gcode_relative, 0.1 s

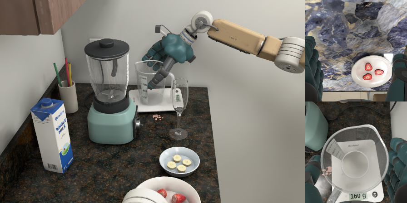R 701 -606 135, 64 3 -77, 5 -100 0, 137, tips 0 -83 180, 43 80 183, 14 80 183, -14 80 183, -43 80 183. L 654 241 60, 0 0 -100, 0 -100 0, 156, tips 0 97 180, 43 -93 183, 14 -93 183, -14 -93 183, -43 -93 183. Camera 610 556 723, 7 -85 -52, -100 -8 -1

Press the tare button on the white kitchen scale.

T1 G91 G1 X-8.8 Y-1.4 Z3.3 A1.2 B-1.3 C-2.0 S142.6
T2 G91 G1 X0.0 Y0.1 Z0.0
